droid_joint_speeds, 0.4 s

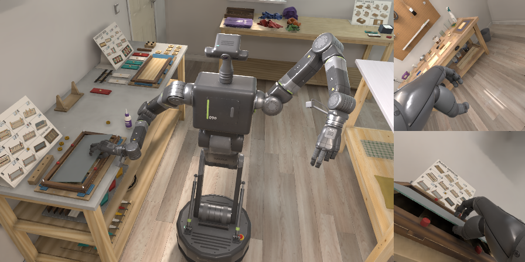R joints -32 40 14 115 -40 -98 96, 201 -631 65, -2 -71 -71, -4 -71 71, 21, tips 14 35 126, 27 69 124, 4 73 125, -9 38 58, -21 41 52. L joints 17 147 -26 118 -18 36 145, 331 393 362, 0 0 -100, -95 30 0, 46, tips 15 -16 124, 24 -77 125, 6 -77 125, -10 -40 66, -22 -39 60. Torso joints 384. Base. Camera 1207 92 1119, -77 -14 -62, -19 98 1

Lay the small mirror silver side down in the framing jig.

[0.10, -0.20, 0.16, 0.42, 0.32, -0.19, -0.46, 0.80, 0.000, -0.004, 0.001, -0.003, 0.001, 0.001, 0.000, 0.000, 0.000, 0.000, 0.000, 0.000, 0.000, 0.000, 0.000, -0.01, 0.00, 0.00, 0.00, 0.00, -0.01, 0.00, 0.52, 0.000, 0.000, 0.000, 0.000, 0.000, 0.000, 0.000, 0.000, 0.000, 0.000, 0.000, 0.000, 0.000, 0.000, 0.000, 0.002, 0.000, 0.000, 0.000]
